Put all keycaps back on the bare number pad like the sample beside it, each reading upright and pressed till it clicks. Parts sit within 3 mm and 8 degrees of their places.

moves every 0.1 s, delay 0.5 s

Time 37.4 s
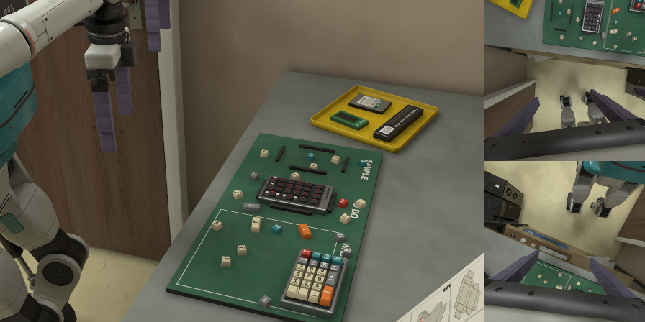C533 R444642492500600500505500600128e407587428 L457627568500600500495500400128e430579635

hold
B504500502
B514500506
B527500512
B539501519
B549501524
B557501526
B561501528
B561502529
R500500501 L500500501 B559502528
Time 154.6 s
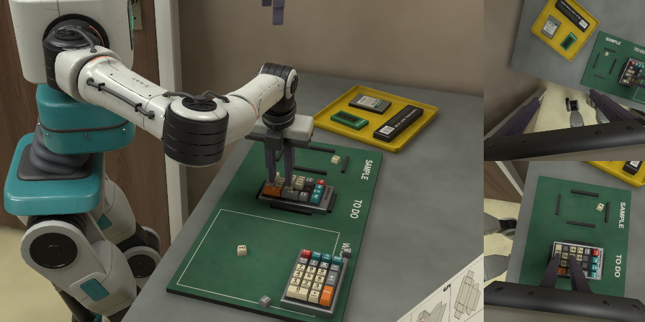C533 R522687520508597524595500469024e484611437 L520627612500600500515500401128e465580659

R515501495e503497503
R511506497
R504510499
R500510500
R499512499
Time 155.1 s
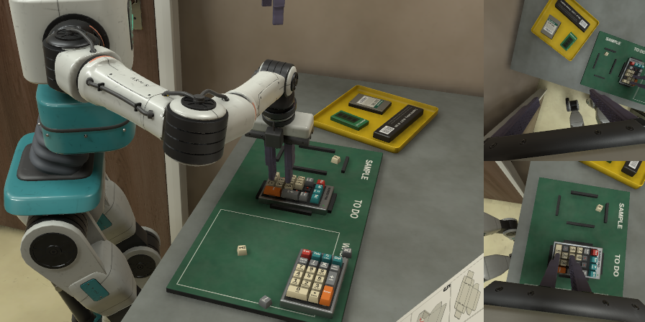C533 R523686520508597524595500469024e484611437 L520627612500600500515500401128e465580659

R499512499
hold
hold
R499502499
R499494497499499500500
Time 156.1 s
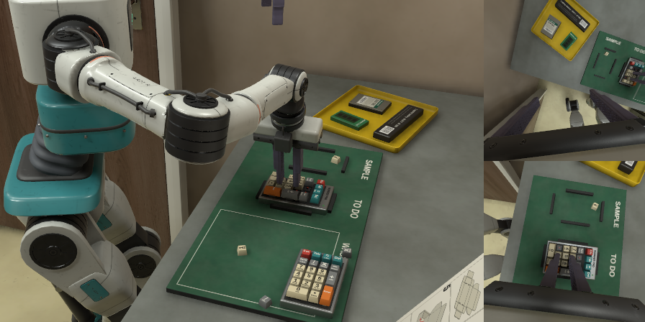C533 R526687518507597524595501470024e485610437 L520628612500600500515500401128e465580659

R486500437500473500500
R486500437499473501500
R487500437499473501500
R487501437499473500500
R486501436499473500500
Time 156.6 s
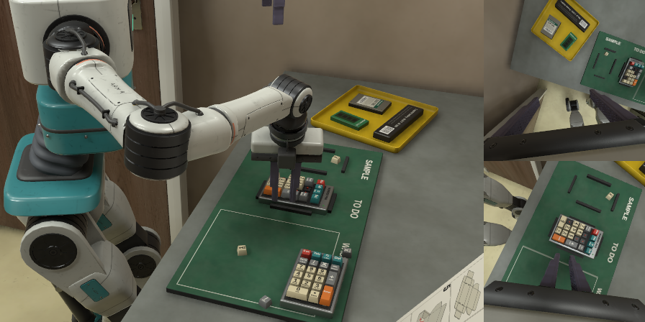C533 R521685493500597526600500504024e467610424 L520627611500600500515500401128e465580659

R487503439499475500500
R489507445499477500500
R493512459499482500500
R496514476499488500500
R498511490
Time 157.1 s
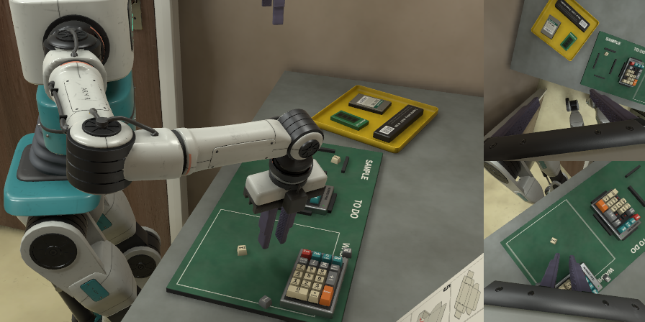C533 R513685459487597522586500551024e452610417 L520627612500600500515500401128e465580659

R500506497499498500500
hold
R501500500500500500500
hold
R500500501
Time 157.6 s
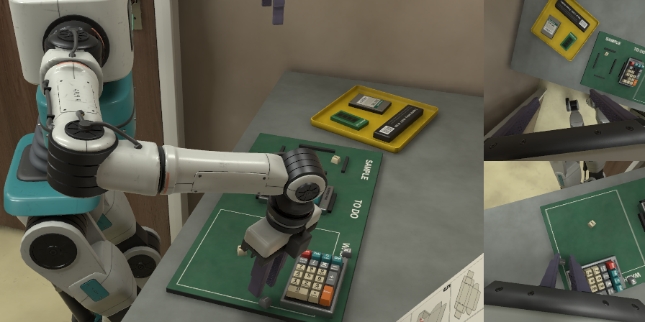C533 R509690440481597518568500573024e449610416 L520627612500600500515500401128e465580659

R500501501
R500506500
R500510500
R499508500
hold
hold
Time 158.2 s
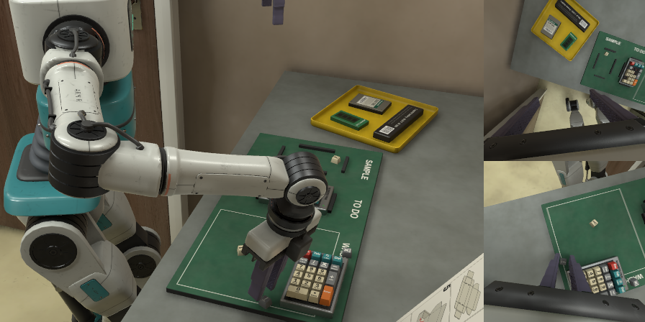C533 R509691440481597517568500573024e449610417 L520627612500600500515500401128e465580659

R500500500500501500484
hold
R500500500500500500500
hold
hold
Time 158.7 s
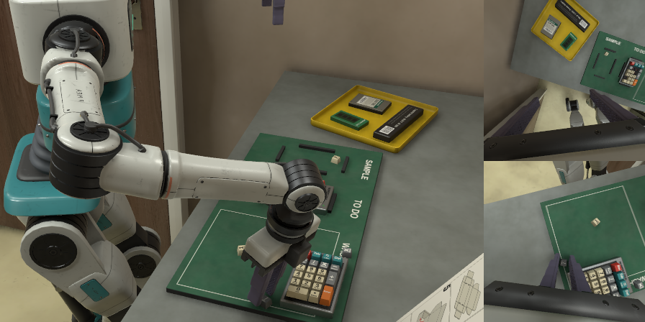C533 R509694440481597517568500573024e450610417 L520627612500600500515500401128e465580659

hold
hold
hold
R500494500
R501487501500501500500
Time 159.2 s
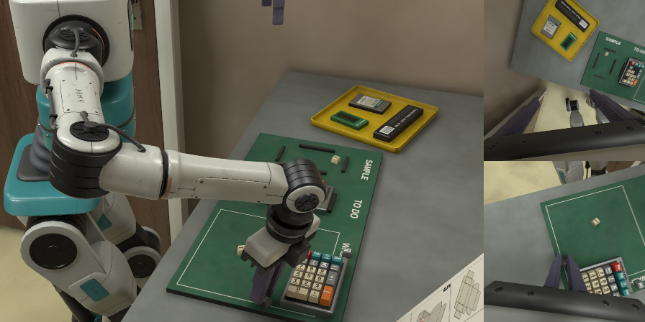C533 R509694440481597517568500573014e450610417 L520627612500600500515500401128e465580659

R503481507500504500500
R506479517500509500500
R511483534500515500500e508497501
R516489549500520500500e516497504
R518495556501522500500e521499506
R519498557501522500500e523500508
R519499556501523500500e525500510
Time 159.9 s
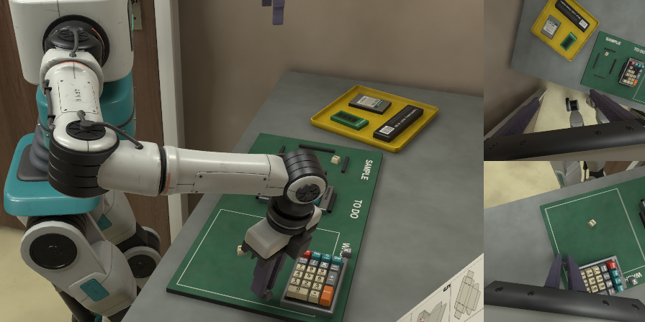C533 R510687442482597518572500570014e449610417 L520627611500600500515500401128e465580659

R519500556500523500500e527500512
R519500556501523500500e529500515
R519500555501523500500e530498517
R520500554500523499500e531498521
R519500554500522499500
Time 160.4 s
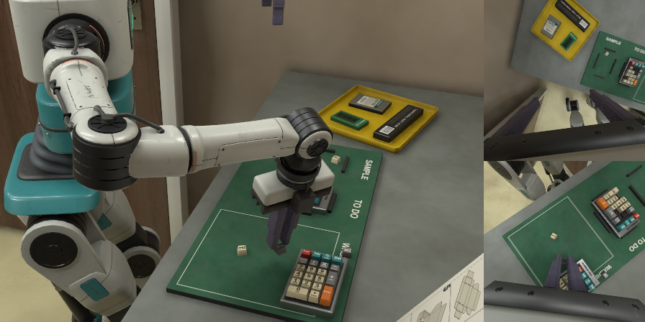C533 R519683469490597523592500538014e461609421 L520628612500600500515500401128e465580659

R518500553501521500500
R517500549501519500500
R513500537500515499500
R509500525500510499500
R505501513501505500500
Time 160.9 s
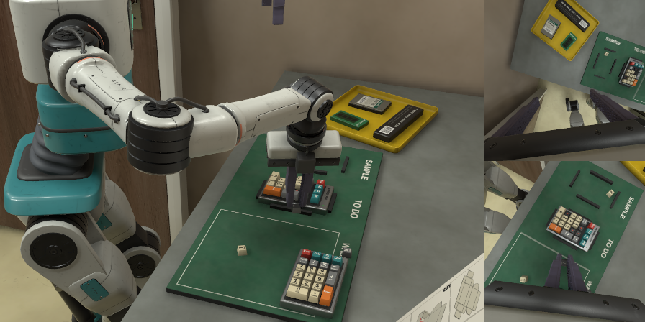C533 R530683500501597525600500496014e479608432 L520627611500600500515500401128e465580659

R501503504501502500500
R500503499
R500502499
hold
hold
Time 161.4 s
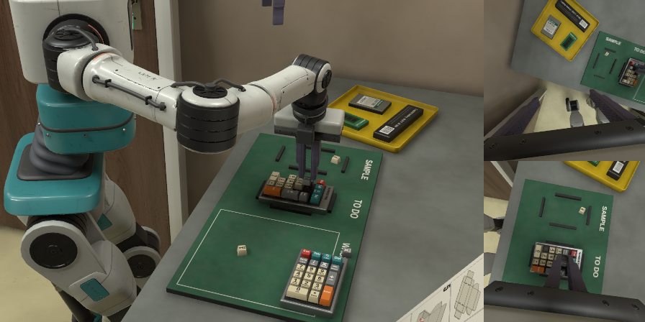C533 R537683520508597524595500470014e490609443 L520627612500600500515500401128e465580659

hold
R500504499
R500508499500499500500
R500508499
R500506500500500500510
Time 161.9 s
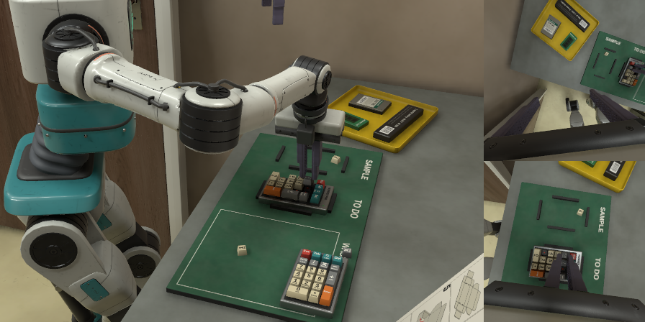C533 R537684520508597525595500469014e489609443 L520627612500600500515500401128e465580659

hold
hold
hold
hold
R500497500
R500495500
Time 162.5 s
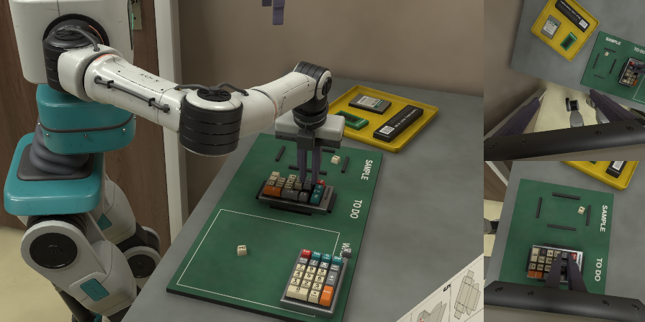C533 R537688520508597525595500469014e489611443 L520627612500600500515500401128e465580659

R500495500
R500498500
hold
hold
R508501497
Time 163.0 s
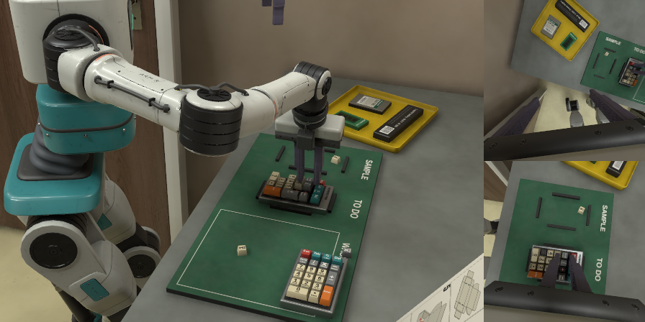C533 R537687520508597525595500469024e489610443 L520627612500600500515500401128e465580659

R515502495
R511506497
R504509500
R501510500
R500512500
hold
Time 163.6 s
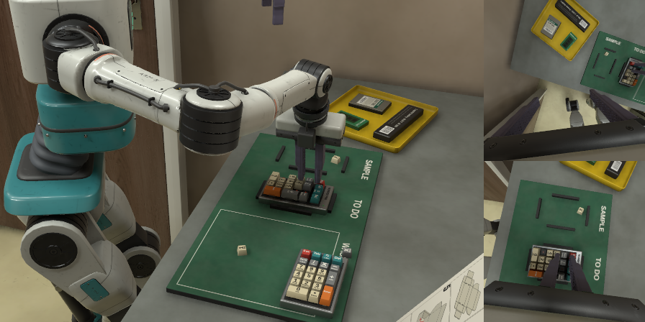C533 R540686519508597525595500469024e490610443 L520627612500600500515500401128e465580659

R500512499
hold
hold
R500514500
R500515500
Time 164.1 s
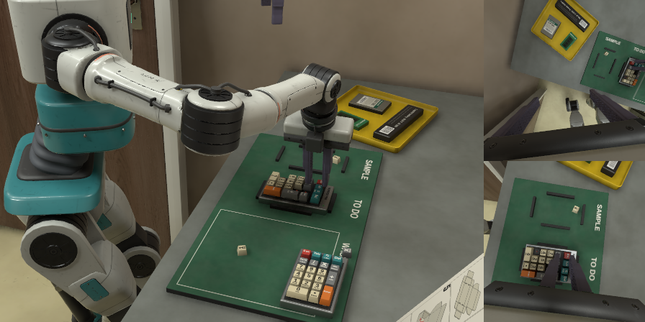C533 R542688519508596525595500469024e490611444 L519627611500600500515500401128e465580659

R500516499
hold
hold
R500504499
R500495501500502500500
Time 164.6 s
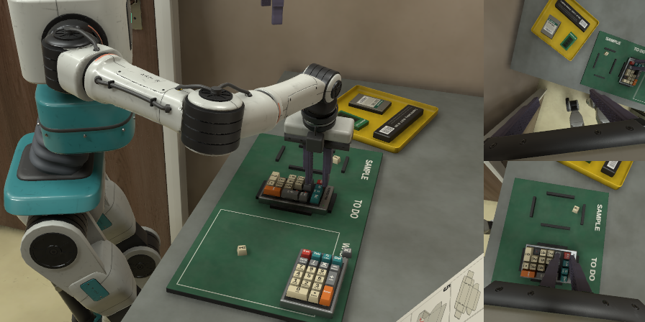C533 R542688519508597525595500469024e490611444 L519627612500600500515500401128e465580659

R504492507500509500500
R508491514500517499500e507492509
R512495521500529500500e512492517
R515498526500538500500e517494526
R516500527500542500500
R516500527500544500500
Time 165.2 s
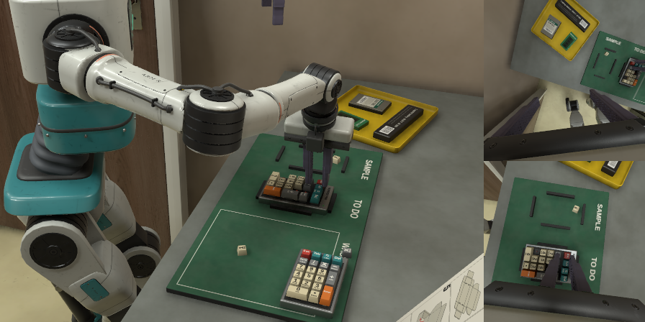C533 R542687519508597524594501467024e491611445 L520628612500600500515500401128e465580659

R515500527500544499500
R514500527500543499500
R514501527500543500500
R513503526500543500500
R511506525500541499500
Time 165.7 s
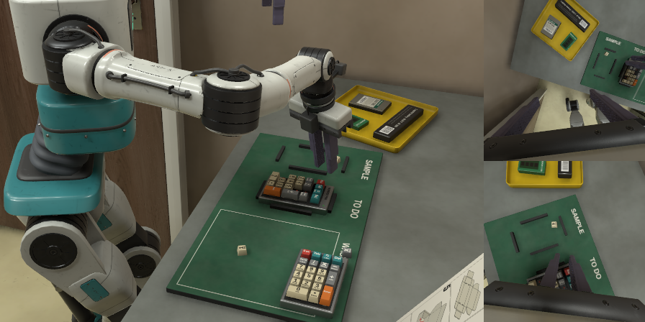C533 R549685532520597515557501418024e500608459 L520627612500600500515500401128e465580659

R509509522500537499500
R506511514500528499500
R503510507500518499500
R501508502501509500500
hold
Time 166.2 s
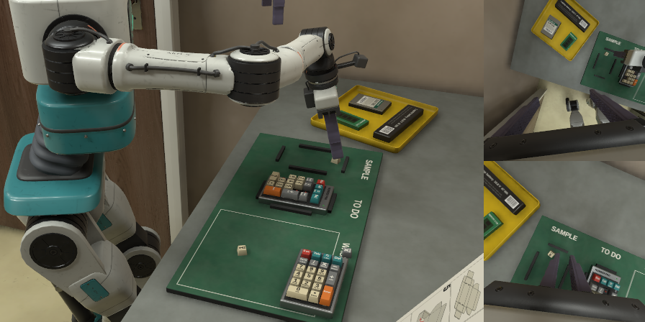C533 R557686546524597494479500402024e507610487 L520627612500600500515500401128e465580659

R500501500
hold
hold
R501506500
R501511500500500500484
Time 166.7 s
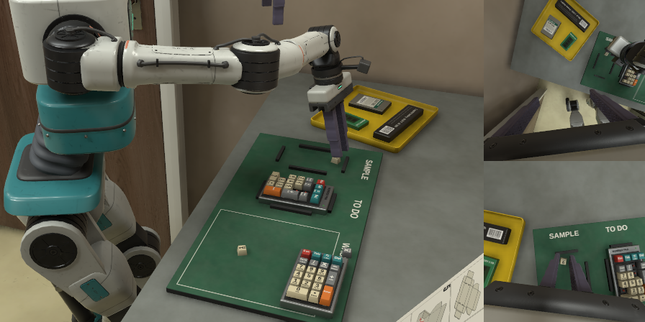C533 R559690552521597486444500417024e506613498 L520627612500600500515500401128e465580659

R500509500
hold
hold
hold
hold
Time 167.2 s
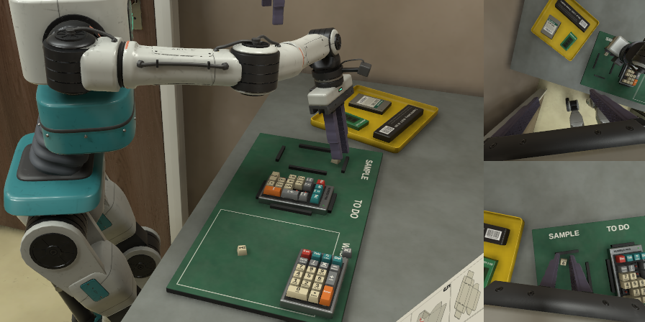C533 R559693552521597486444500417024e506614498 L520627612500600500515500401128e465580659

R501494500
R501488500500499499500
R500486500500492500500
R498487498499482500500
R496487494500469500500
R492488491500458500500e500487459
R489490488500454501500
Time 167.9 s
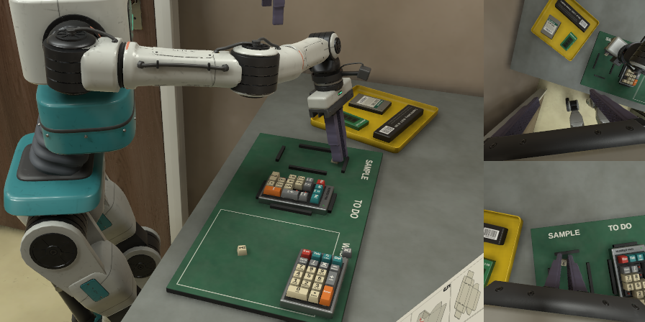C533 R559692552521597486444500417014e506613498 L520627612500600500515500401128e465580659

R487494486500454501500
R486497485500453501500
R485498485500453501500
R485499485500453500500
R484500484500453500500
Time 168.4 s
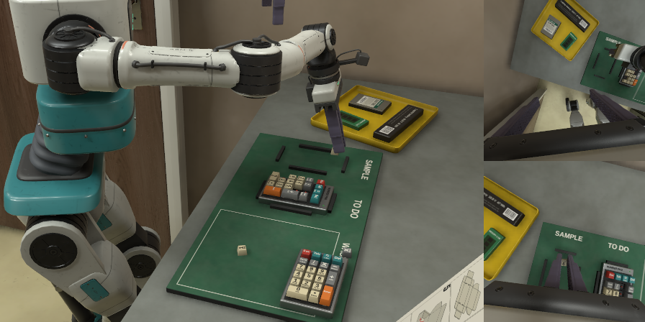C533 R557685549527596498495500400014e506608481 L520627611500600500515500401128e465580659

R483500483500453501500
R483500483500453501500
R483500482499453500500
R483501481499453500500
R483501480500453500500
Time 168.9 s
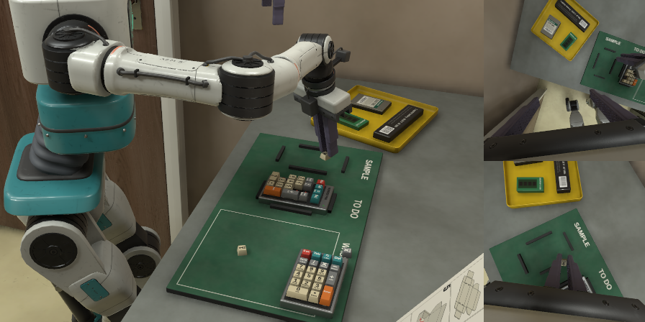C533 R549683541518597519574500432014e500609461 L520627612500600500515500401128e465580659

R483500479500453500500e498498496
R483500478500453500500
R483500478500453500500
R484500479500456500500
R487500480499460500500
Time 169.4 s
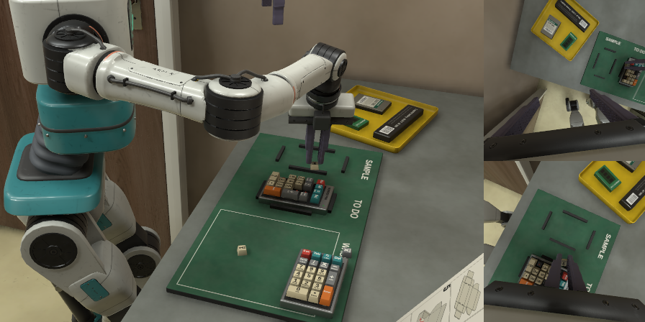C533 R539683531496597525599500514014e497612453 L520627612500600500515500401128e465580659

R490500484499469500500
R493501489500480500500
R497502494500490500500
R499503498
R500503500
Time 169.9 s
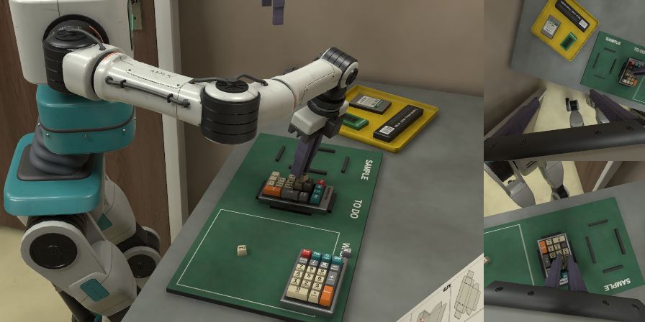C533 R530683519478597515555500584014e496612453 L520627611500600500515500401128e465580659

R500502501
hold
hold
R500504500
R500508500
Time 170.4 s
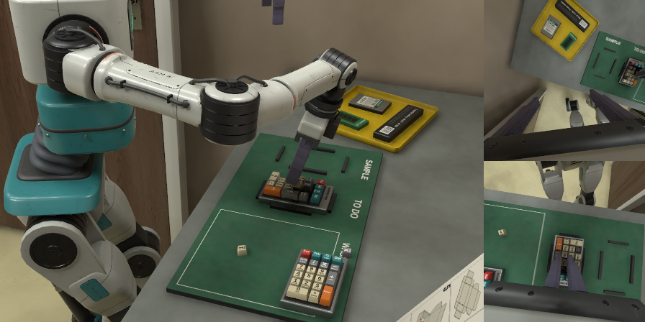C533 R528684515475597508531500595014e496612452 L520627612500600500515500401128e465580659

R500508500
R501506501500500500510
hold
R500501500
hold
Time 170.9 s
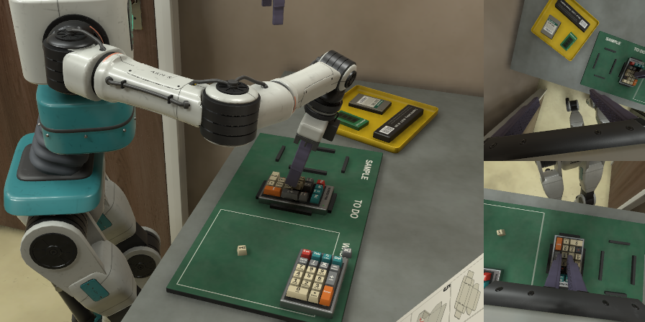C533 R528686515475597508531500595014e496613453 L520627612500600500515500401128e465580659

hold
R500498501
R500495500
R500495500
hold
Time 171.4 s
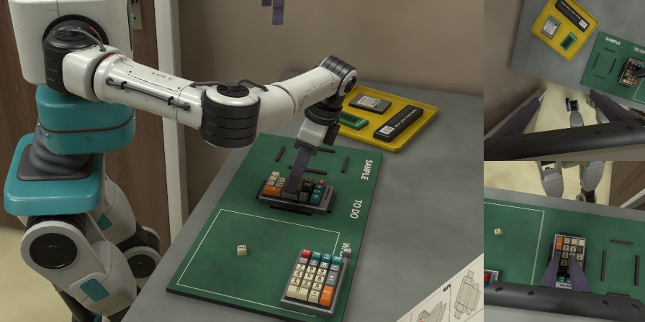C533 R528688515475597508531500595024e496613453 L520627611500600500515500401128e465580659

hold
hold
R497500492
R495502485
R496506488
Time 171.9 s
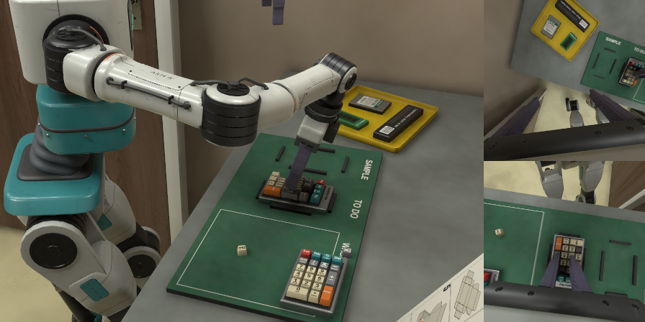C533 R528686515475597508531500595024e496613453 L520627612500600500515500401128e465580659

R498510496
R500510500
R500512500
hold
hold
hold
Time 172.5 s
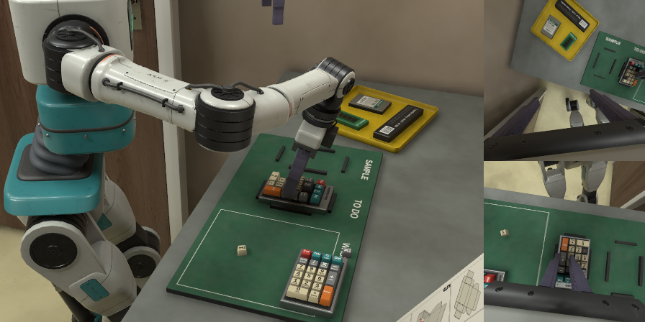C533 R526687511476597508531500595024e494613449 L520627611500600500515500401128e465580659

R500502500
R498494498499499501500
R492491489499497500500
R484492477500494500500e487492481
R475496464500490500500
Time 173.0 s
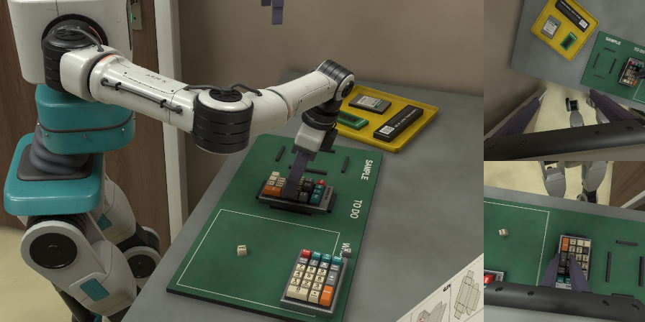C533 R526688511476597509531499595023e494614449 L519627612500600500515500401128e465580659

R469499455500486500500
R466501450500484500500
R466500450500484501500
R467503453499486501500
R471507457499487501500
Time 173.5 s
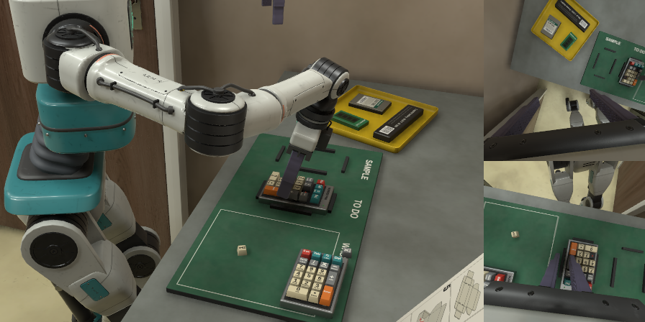C533 R520685502475597506522500598024e488611441 L520627612500600500515500401128e465579659

R479512469499490501500
R488514482500493501500
R495510492
R499505498
hold
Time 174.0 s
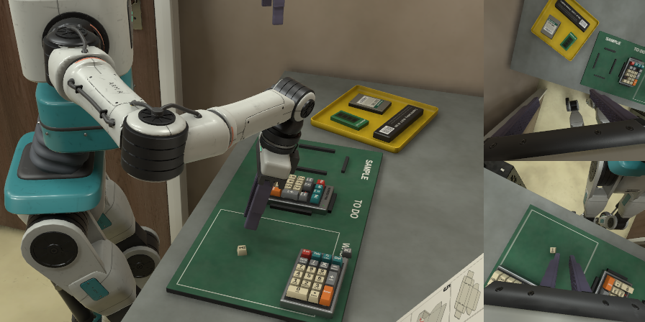C533 R502686476475597499494500600024e467610424 L520627612500600500515500401128e465579659

hold
hold
R500506500
R499511500500500499484
R499508500
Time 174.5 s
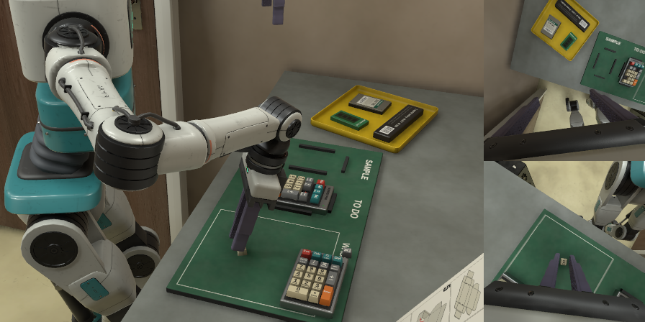C533 R499691471474597497488500599024e463611422 L520627612500600500515500401128e465579659

hold
hold
hold
hold
hold
hold
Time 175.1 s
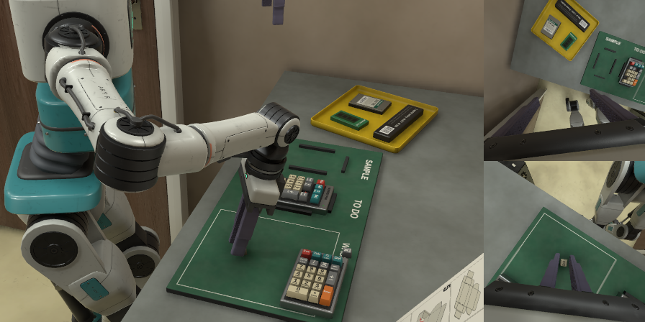C533 R498694471475597497488500599024e463611422 L520627611500600500515500401128e465579659

R500494500
R500488500500502500500
R501486503500509501500
R502486506500517501500
R505486514500529500500
R508487521500539500500
R510491526500544500500
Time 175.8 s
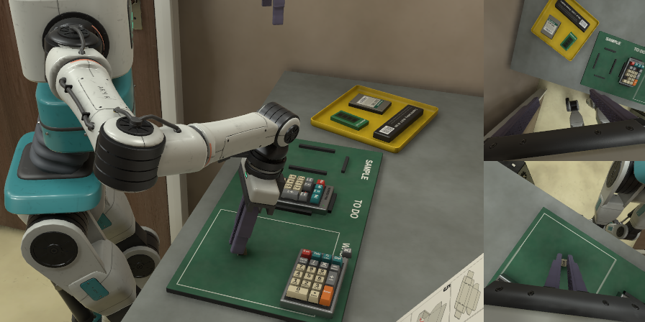C533 R499692471475597497489500599014e463611422 L520627611500600500515500401128e465579659

R512495528500545500500
R512497528500544500500
R513498527500544500500e502497500
R514499526501544500500e503496501
R514500526501544500500
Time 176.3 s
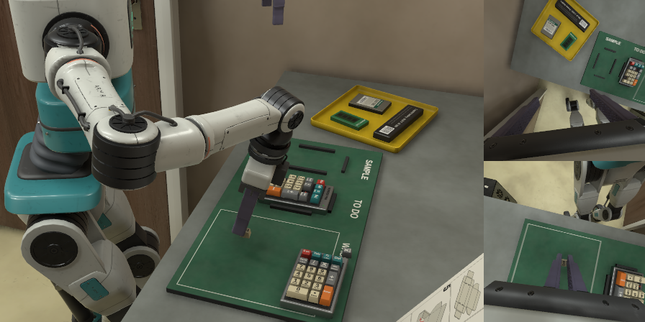C533 R501684478476597510538500592014e462610421 L520627612500600500515500401128e465579659

R514500526500545500500
R514500525500545499500
R514500524500545499500
R514500523501544500500
R514500522501544500500
